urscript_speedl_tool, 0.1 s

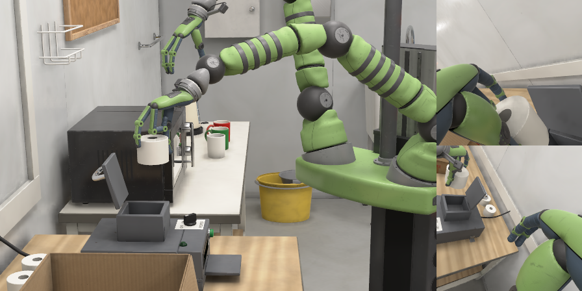R -95 291 2193, 0 100 0, -75 0 -66, 118, tips 15 -28 141, 23 110 144, 6 110 144. L -166 435 1788, -25 95 -21, 71 33 62, 57, tips 15 7 145, 15 -92 144, 7 -37 66. Camera 780, 0 24 97, 100 2 0

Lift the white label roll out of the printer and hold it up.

speedl(in_tool([0.000, 0.000, 0.000, 0.00, 0.00, 0.00]), a=5) # right
rq_move(0) # right
set_thumb([0.000, 0.000, 0.000]) # right
set_index([0.000, 0.000, 0.000]) # right
set_middle([0.000, 0.000, 0.000]) # right
speedl(in_tool([-0.003, -0.005, -0.006, 0.00, 0.00, 0.00]), a=5) # left
rq_move(165) # left
set_thumb([-0.009, 0.010, 0.004]) # left
set_index([0.000, 0.000, 0.000]) # left
set_middle([0.000, 0.000, 0.000]) # left
